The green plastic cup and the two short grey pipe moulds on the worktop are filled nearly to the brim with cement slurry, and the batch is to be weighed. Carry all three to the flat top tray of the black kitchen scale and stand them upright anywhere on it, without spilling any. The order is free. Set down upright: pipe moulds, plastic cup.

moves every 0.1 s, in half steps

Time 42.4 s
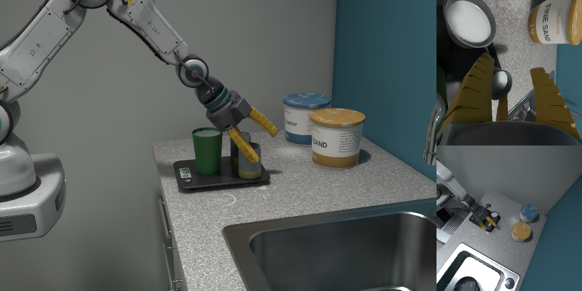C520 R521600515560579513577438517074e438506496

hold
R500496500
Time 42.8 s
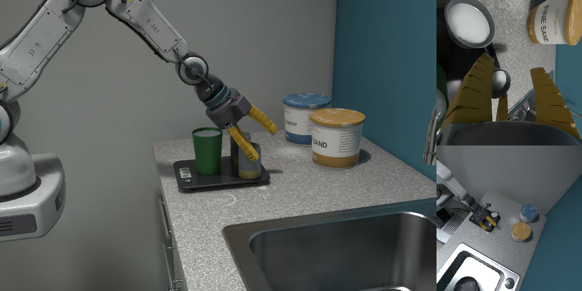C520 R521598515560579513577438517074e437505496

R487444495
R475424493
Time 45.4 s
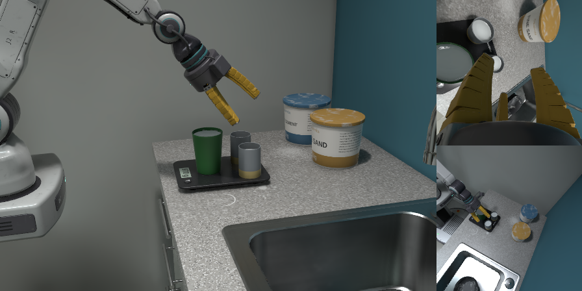C520 R510576512560579513577438517074e419493492

hold
hold
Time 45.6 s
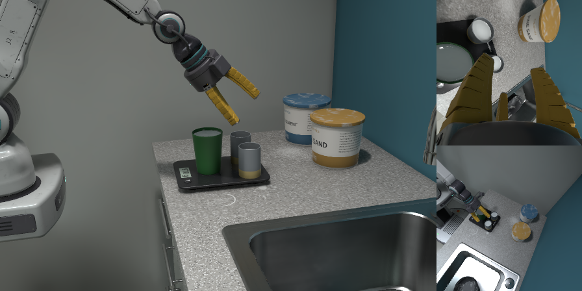C520 R510576512560579513577438517074e419493492

hold
hold
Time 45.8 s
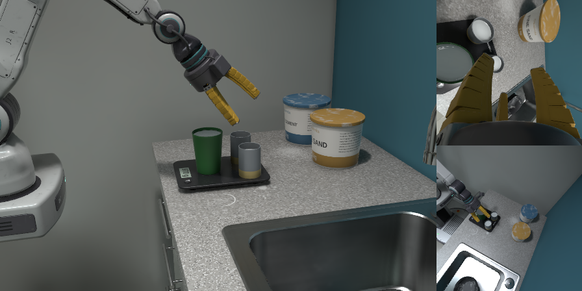C520 R510577512560579513577438517074e419493492

hold
hold
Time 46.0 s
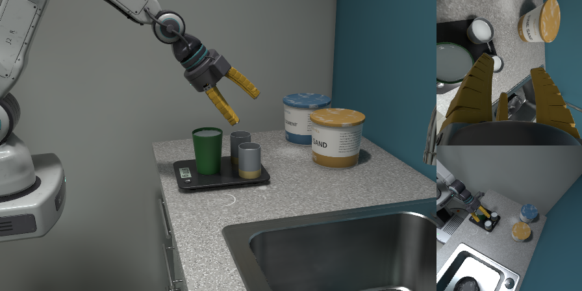C520 R510577512560579513577438517074e419493492

done
